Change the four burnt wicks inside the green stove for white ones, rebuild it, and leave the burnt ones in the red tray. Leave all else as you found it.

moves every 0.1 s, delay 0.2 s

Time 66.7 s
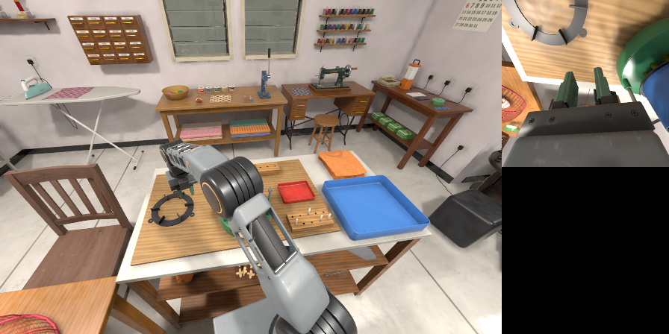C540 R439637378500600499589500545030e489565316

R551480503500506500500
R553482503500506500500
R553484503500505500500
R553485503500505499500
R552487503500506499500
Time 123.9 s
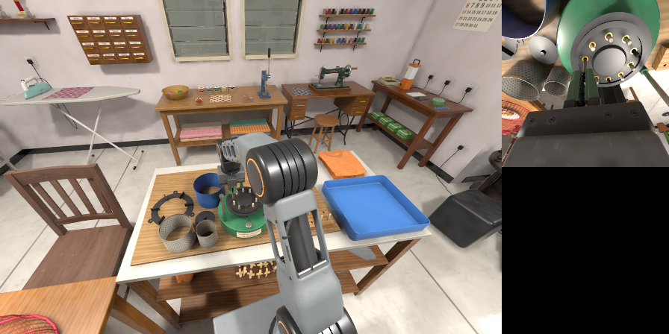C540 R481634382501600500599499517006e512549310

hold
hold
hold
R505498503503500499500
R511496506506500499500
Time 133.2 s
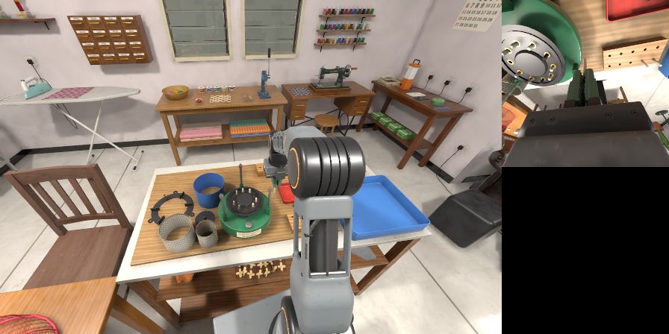C540 R518631385502600500599498517006e525546309

R445489495
R445493493
R448498492
R458510493499500501500
R471520495
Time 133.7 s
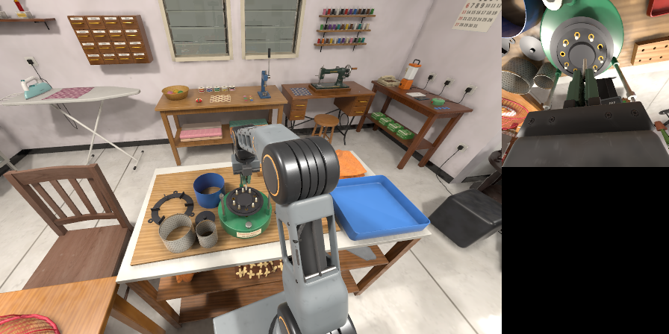C540 R492627383502600500599498517006e517547308

R485522498
R495518499
R499510500
hold
hold
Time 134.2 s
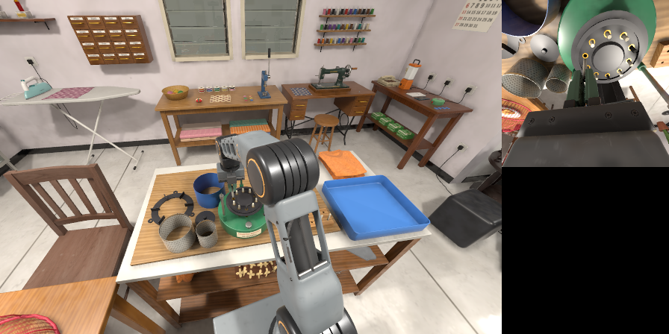C540 R481636381501600499599499517006e511550311

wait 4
R501503500
R502507500
R501510500
R500511500501499500500
R500516500
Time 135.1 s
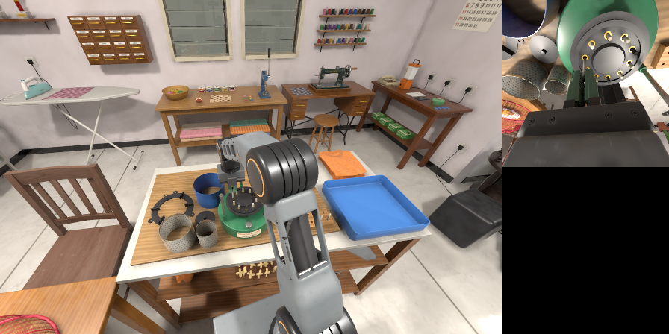C540 R482638381501600499599499517006e511551312

R501521500500500500500
R501524500
R501521500
R501518500
R501514500
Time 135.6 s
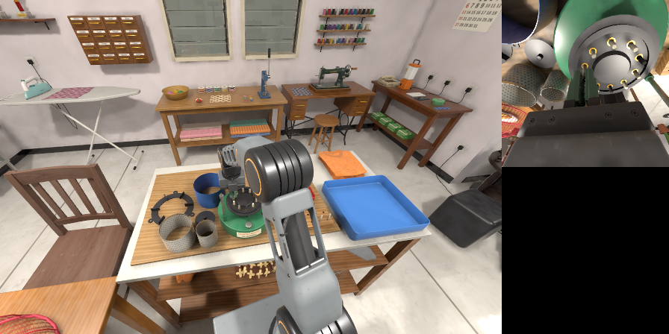C540 R482645382500600500598500517006e510552314

R501509500
hold
hold
R501503500
R501502500500500500510
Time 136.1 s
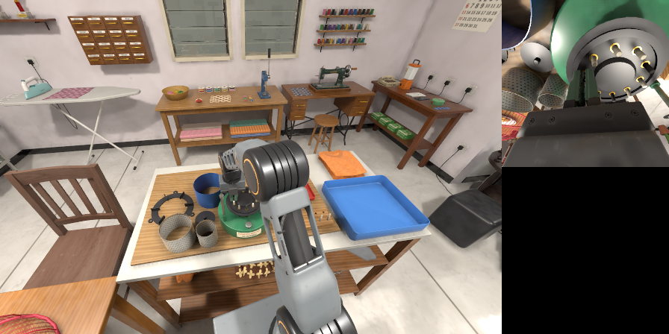C540 R482649382500600500598500517006e509554316

R501501500
hold
hold
hold
hold
hold
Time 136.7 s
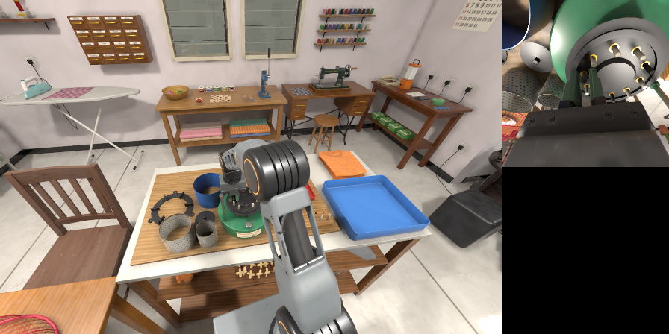C540 R482649382500600500598500517016e509554316

hold
R500494500
R501489500
R506483501
R513481502
R526483505
R538489507
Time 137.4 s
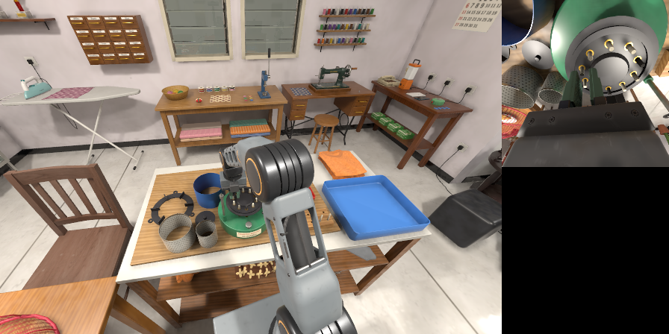C540 R484643382500600500598500517016e511551314

R542495507
R537498506
R525502505500500499500
R515504503
R506504501
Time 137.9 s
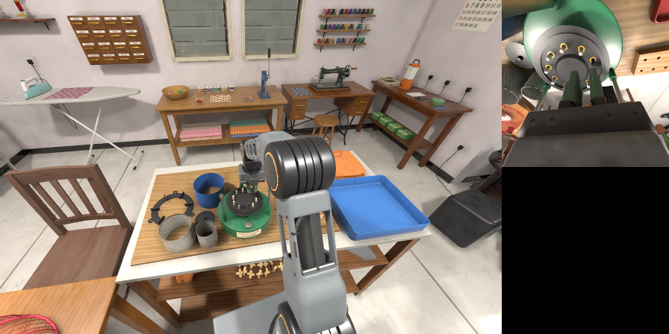C540 R502640385500600500598500517016e519549313

R502502500
R500500500
hold
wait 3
R500505500
R500509500
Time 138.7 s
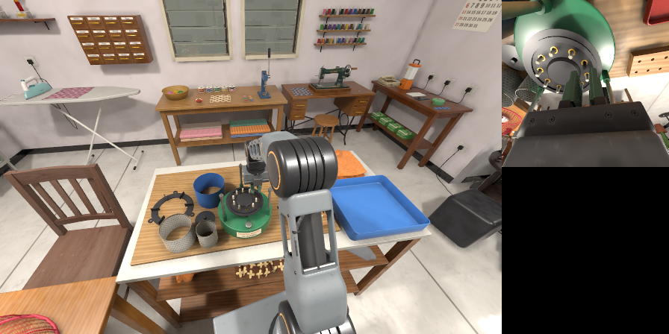C540 R504641385501600500598499517016e519550313

R499514500
R499515500
R500514500
R500510500
R500505500
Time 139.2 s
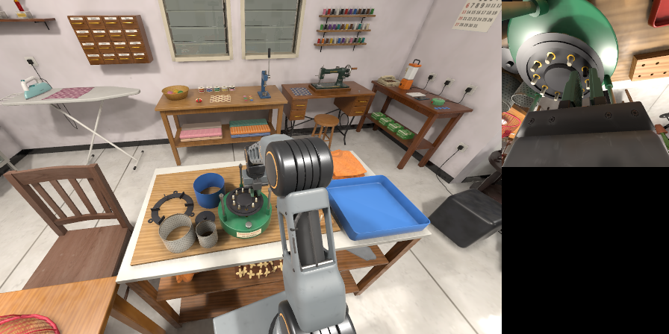C540 R504648385501600500598499517016e519552316

hold
hold
R501500500500500500484
R500501500
hold
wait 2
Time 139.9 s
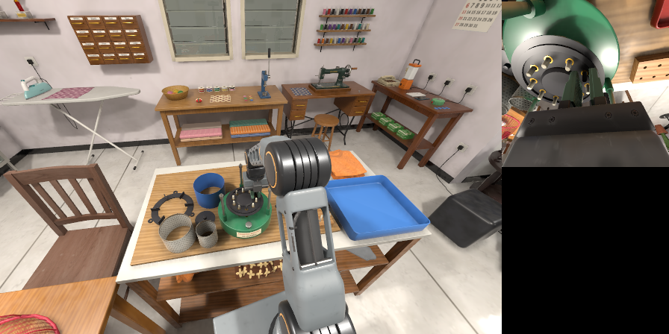C540 R504649385501600500598499517014e518552317

hold
hold
hold
R500494500
R500488500
R500480500
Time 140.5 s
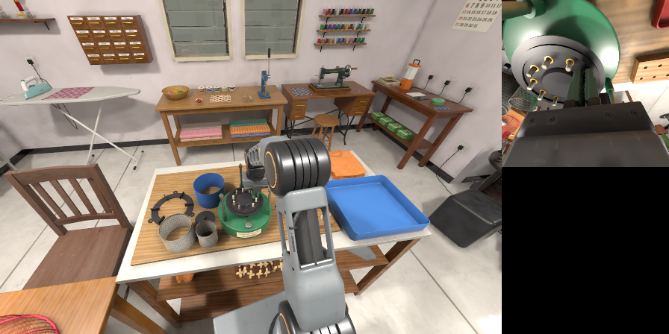C540 R504649385501600500598499517006e518552317

R500474500
R500468500
R500463500
R500469500
R500481500
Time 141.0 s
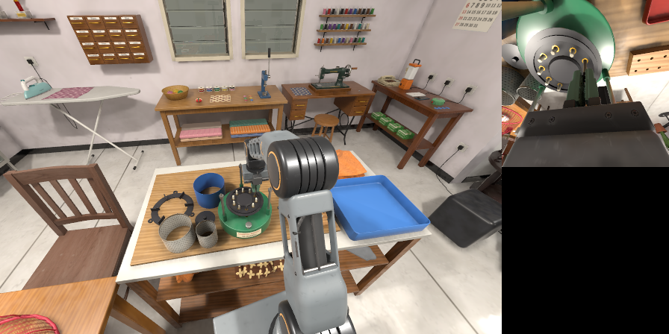C540 R504638385501600500598499517006e519549313

R500495500499500500500
hold
hold
hold
R505501501503500500500
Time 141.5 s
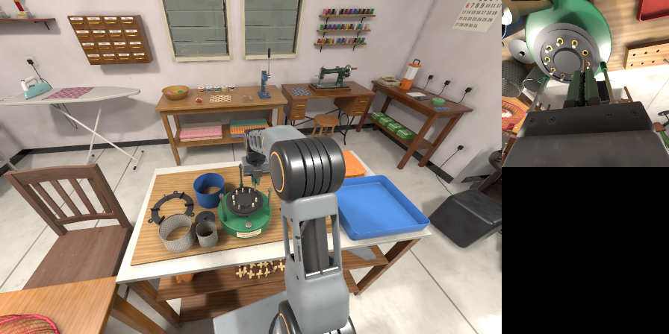C540 R504631385501600500598499517006e520547310

R511503503505500499500
R524507505507500499500
R535510507508500498500
R545513510509500498500
R549514513510500498500
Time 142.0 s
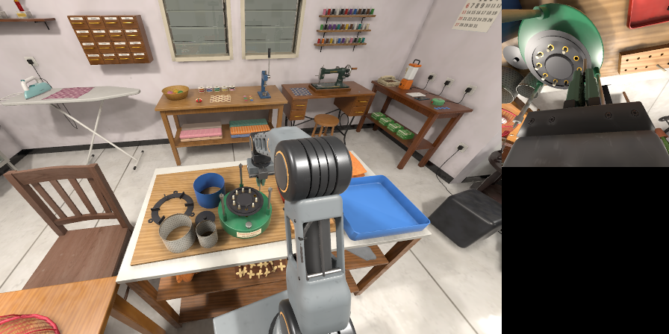C540 R511633387502600507598497517006e522546308

R549515517511500497500
R547515522512500497500
R544515528513500497500
R542516533513500497500
R538521535514500497500
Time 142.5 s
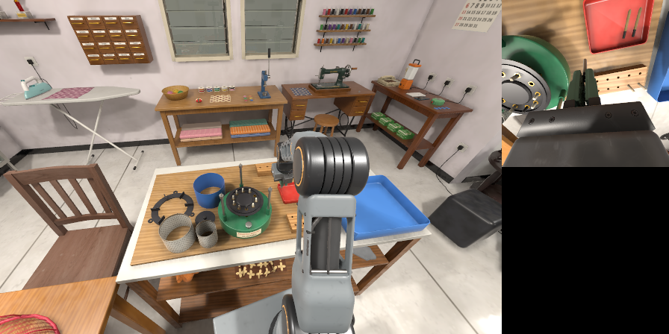C540 R535641396506596526598490516006e529547310

R532527533515500497500
R524535526515500497500
R516540517513500497500
R508536509510501498500
R503527504507500499500
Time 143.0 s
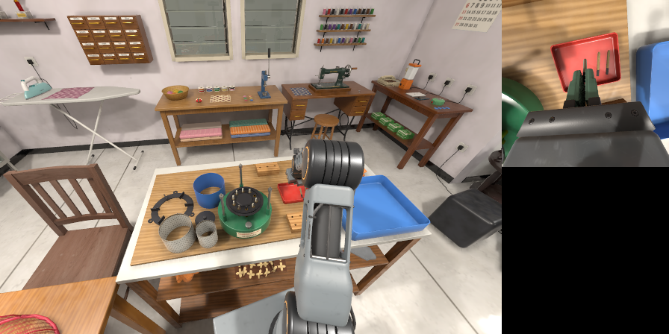C540 R552655411510587549597481513006e537556322

R500517501
R499512500501500500512
R499506501
R499503500
hold
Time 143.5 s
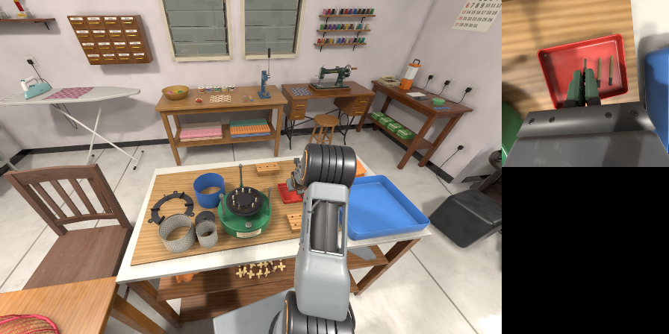C540 R554666413511582556597480511006e539563328

hold
hold
hold
hold
R502495499497500500500
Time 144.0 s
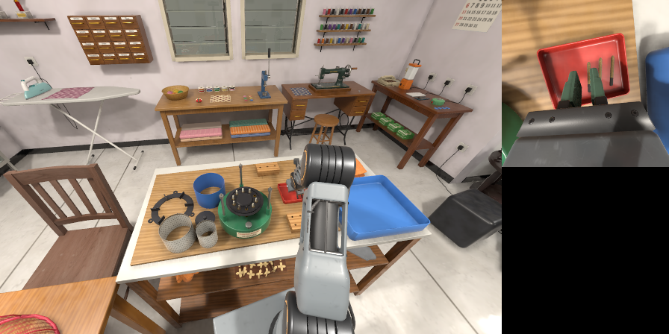C540 R553666413511582556597480511018e539563328

R502490497494500501500
R503483489490500503500
R507479480487500504500
R513479468485500503500
R518483458485500503500
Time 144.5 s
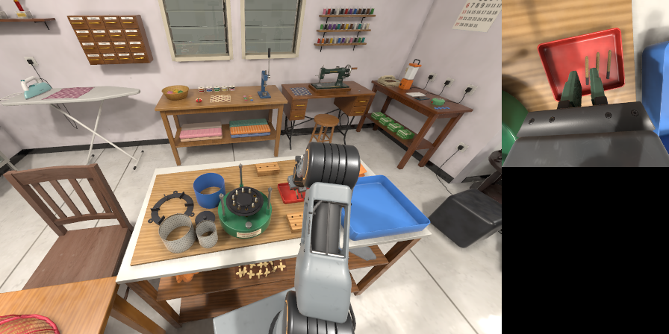C540 R555661409509588547598483513018e539560326

R521488453486500502500
R522492451488500502500
R522496451488500502500
R522498451488500502500
R520502456487500502500
